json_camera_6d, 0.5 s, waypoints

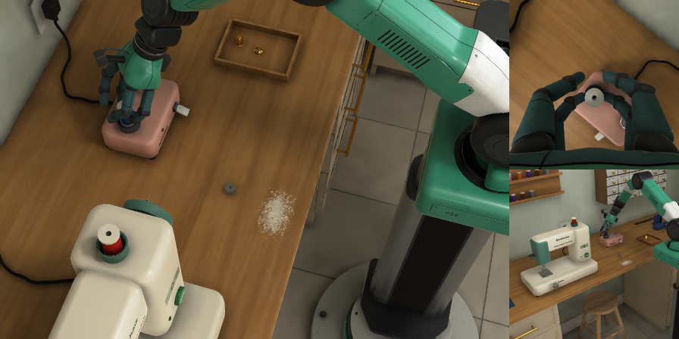R -252 -113 1404, -46 62 64, -41 -78 47, 25, tips 18 -21 147, 18 20 146, -18 21 147, -18 -21 147. Camera 1268, 1 -51 -86
{"arm": {"position": [-0.252, -0.113, 1.404], "rotation": [-0.788, 0.050, -0.613, -0.414, -0.781, 0.468], "gripper": 0.025, "thumb": [0.018, -0.021, 0.147], "index": [0.018, 0.020, 0.146], "middle": [-0.018, 0.021, 0.147], "ring": [-0.018, -0.021, 0.147]}}

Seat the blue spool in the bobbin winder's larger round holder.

{"arm": {"position": [-0.252, -0.109, 1.412], "rotation": [-0.779, 0.056, -0.625, -0.424, -0.781, 0.459], "gripper": 0.025, "thumb": [0.018, -0.021, 0.147], "index": [0.018, 0.020, 0.147], "middle": [-0.018, 0.015, 0.145], "ring": [-0.018, -0.015, 0.145]}}
